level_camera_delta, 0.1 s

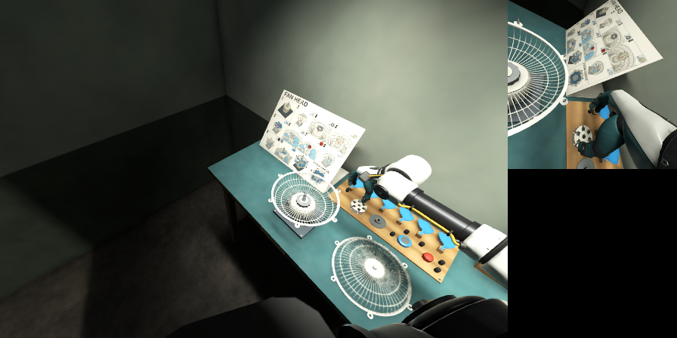R 372 593 459, 0 100 -4, -11 4 99, 68, tips 15 6 124, 24 88 126, 6 88 126, -10 40 66, -21 39 59. Base. Head -15 46. Camera 708, 0 72 69, 100 0 0

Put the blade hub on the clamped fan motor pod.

R531544498504497499501t499500500i500500500m500500500r500500500l500500500 B500500500 E500500
